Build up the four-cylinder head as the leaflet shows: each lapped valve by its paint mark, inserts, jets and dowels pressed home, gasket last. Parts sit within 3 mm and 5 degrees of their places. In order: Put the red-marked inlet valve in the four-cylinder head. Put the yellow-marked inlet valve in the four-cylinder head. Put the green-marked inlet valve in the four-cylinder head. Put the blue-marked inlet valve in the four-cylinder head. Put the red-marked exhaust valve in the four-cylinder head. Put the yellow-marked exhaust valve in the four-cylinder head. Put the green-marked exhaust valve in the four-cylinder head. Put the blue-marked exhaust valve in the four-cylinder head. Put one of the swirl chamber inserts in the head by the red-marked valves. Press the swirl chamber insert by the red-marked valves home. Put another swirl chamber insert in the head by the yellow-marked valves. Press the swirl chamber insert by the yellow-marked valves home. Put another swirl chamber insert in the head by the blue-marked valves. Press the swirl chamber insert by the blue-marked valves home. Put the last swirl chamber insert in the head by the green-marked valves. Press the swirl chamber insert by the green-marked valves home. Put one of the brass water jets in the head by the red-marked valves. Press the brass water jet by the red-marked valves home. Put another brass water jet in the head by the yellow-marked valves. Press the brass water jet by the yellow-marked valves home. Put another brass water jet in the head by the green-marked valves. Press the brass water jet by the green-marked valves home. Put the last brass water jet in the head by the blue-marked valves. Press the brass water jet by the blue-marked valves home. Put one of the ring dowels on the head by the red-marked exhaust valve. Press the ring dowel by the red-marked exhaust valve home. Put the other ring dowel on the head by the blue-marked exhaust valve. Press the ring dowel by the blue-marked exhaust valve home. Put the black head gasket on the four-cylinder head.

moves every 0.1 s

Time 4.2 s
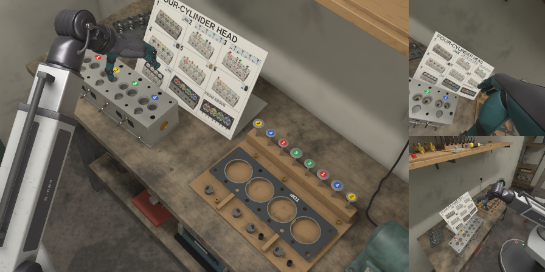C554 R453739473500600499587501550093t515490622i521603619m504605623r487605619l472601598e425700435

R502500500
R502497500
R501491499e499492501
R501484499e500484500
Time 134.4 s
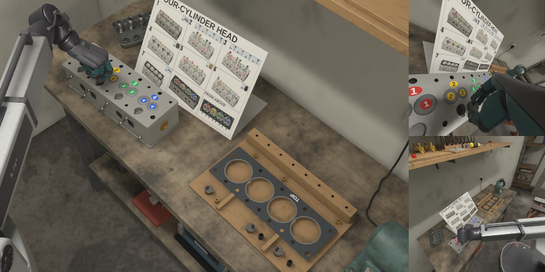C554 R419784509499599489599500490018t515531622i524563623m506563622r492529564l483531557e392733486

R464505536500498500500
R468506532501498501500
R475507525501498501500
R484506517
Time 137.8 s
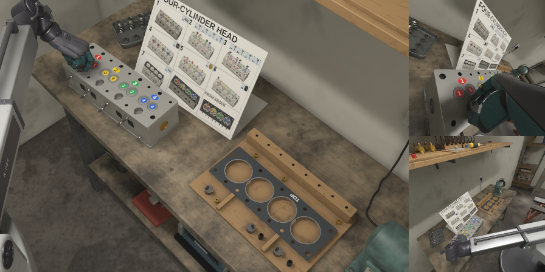C554 R404791523499599490600500490021t515528622i524565623m507564623r493528565l483531557e378739502

Rt500495500i500505500m500505500r500500501
Rt500493500i500506500m500506500r499500503l500500502
Rt500493500r499502507l500500509
Rt500495500r499501507l500500507
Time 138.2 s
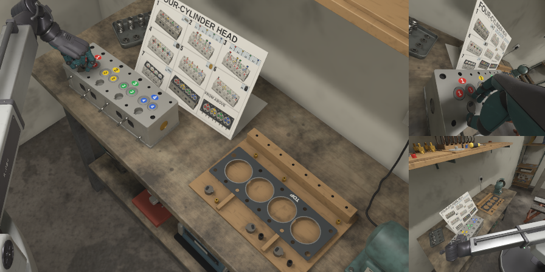C554 R404791523499599490600500490033t515523622i524571623m507570623r492529568l483531560e378739502

Rl499501509
Rt500499500r500501503
Rt500501500r500501503l500501505
Rr500501503
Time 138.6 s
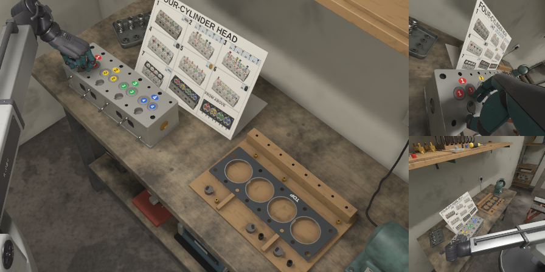C554 R404791523499599490600500490035t515521622i524571623m507571623r492530576l482531569e378739502

Rt500502500r499501503l501501502
Rl500501502
Rt500502500
R504498499
R507496499500500498500
R511495499499500496500
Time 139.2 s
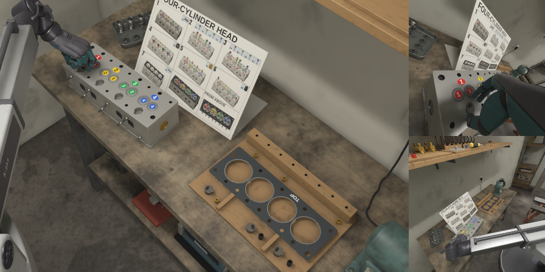C554 R405790523500599490599499490033t515524622i524571623m507571623r491531578l481532570e378738502

R516496499499500494500
R515499499500500494500
R508501499
R503503500
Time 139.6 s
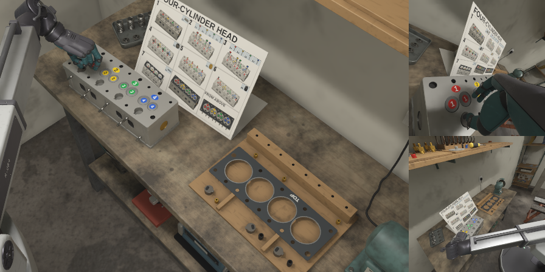C554 R410790523507599489599491490033t515524622i524571623m507571623r491531578l481532570e379740502

R502506500
R502507499
R501509499
R502510499
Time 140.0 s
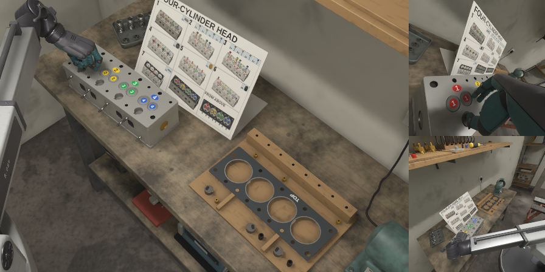C554 R410791523507599490599492490031t515525621i524571623m507571623r491531578l481532570e380741502

R502510499t500498501
hold
R503509499t501498502
Rt501497503
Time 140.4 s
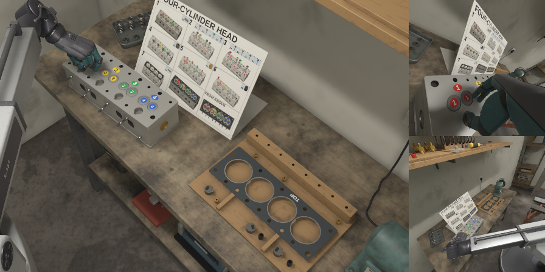C554 R410791523506599490599493490031t514525620i524571623m507571623r491531578l481532570e380741502

hold
hold
R502501499
R503493498t502497502
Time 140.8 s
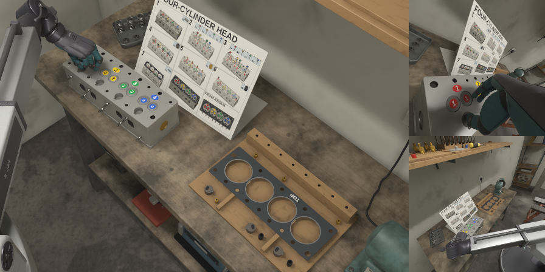C554 R410791523506599490599493490032t515524622i524571623m507571623r491531578l481532570e380740502

R508490492499499498500
R515489485499498499500t500499500
R527491476500496500500t499501499
R536494469500494501500
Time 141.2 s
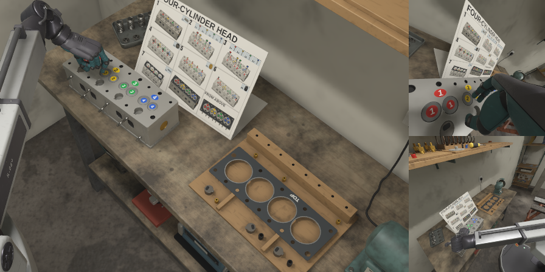C554 R418786515507599489600492495034t515522623i524571623m507571623r491531578l481532570e385737495

R542497466500494501500
R544498466500493500500
R545498466500493500500
R545499465500493500500
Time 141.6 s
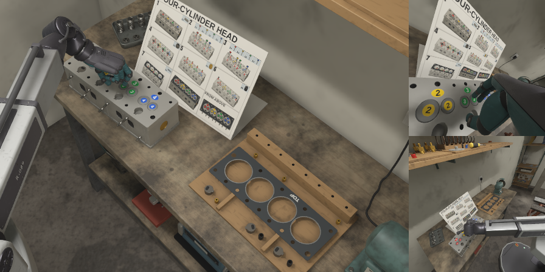C554 R437786501507599490600493505033t515523622i524571623m507571623r491531578l481532570e401736478

R545500465500492500500
R545501466500492500500
R545501466500492500500
R545502465500492500500
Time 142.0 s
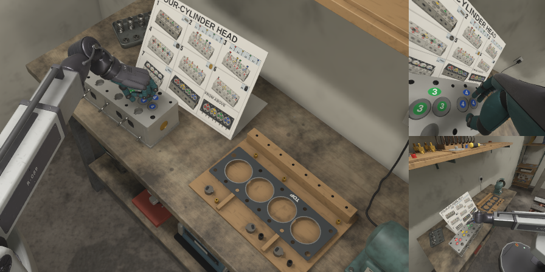C554 R456786486507599491598494517033t515523622i524571623m507571623r491531578l481532570e417736460

R544503465500492501500
R545503464500492501500
R545503464500492500500
R543503464499491500500
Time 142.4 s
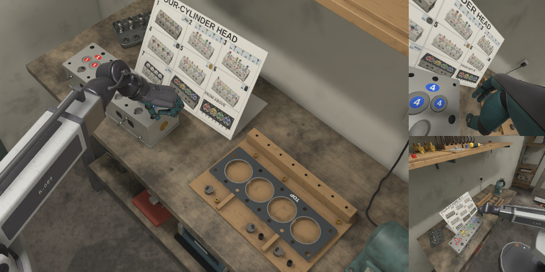C554 R474787471507599492595496530033t515523622i524571623m507571623r491531578l481532570e432736443

R543504463499491500500
R542505462500492500500
R541506461500492500500
R540506461500492500500
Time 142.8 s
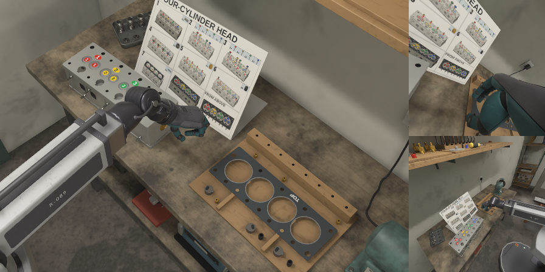C554 R492790455507599492591497542033t515523622i524571623m507571623r491531578l481532570e447738426

R540507460500492500500
R539508459499492500500
R538508458499492500500
R536509458499492500500
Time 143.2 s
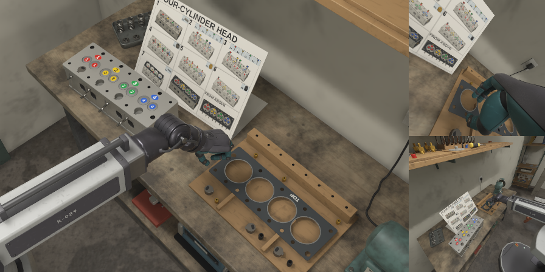C554 R508793437507599492585498553033t515523622i524571623m507571623r491531578l481532570e462740410

R535510456499492500500
R533512456499492500500
R531513455499492501500
R529514454499493501500
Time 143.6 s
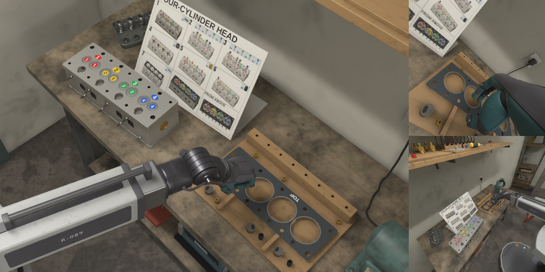C554 R522798418507599492578500563033t515523622i524571623m507571623r491531578l481532570e475744393

R527517453500493500500
R523519455500494500500
R517520462499495500500
R512519472499496500500
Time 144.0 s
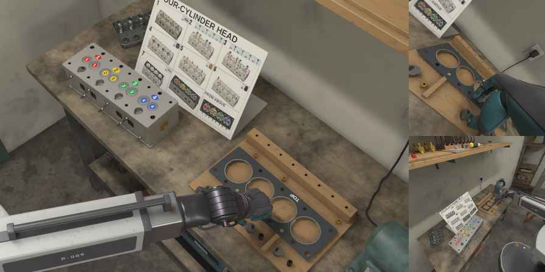C554 R530806400507600493572500569033t515523622i524571623m507571623r491531578l481532570e485750376

R507514484499498500500
R503509493499499500500
hold
hold
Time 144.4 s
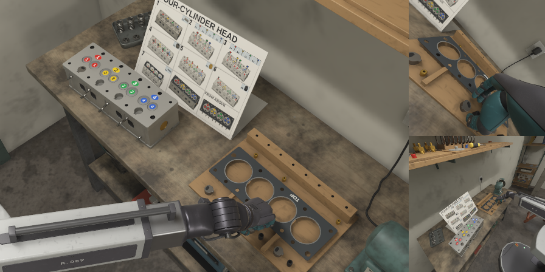C554 R531810397507599493571500571033t515523622i524571623m507571623r491531578l481532570e487754372

hold
hold
R500501500
R500501501
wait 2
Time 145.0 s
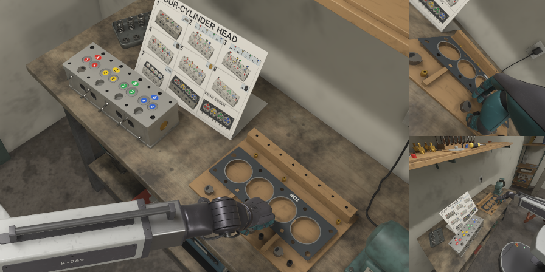C554 R531810398507599493571500571033t515523622i524571623m507571623r491531578l481532570e487754373

hold
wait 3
R499505502
R498510504
R499512503
